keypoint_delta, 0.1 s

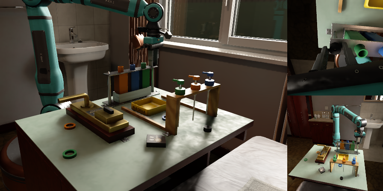R 47 235 1155, 0 100 0, -52 0 -86, 35. Camera 386, 0 33 95, 100 -1 0

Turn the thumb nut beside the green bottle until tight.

R500500500496501502503501498
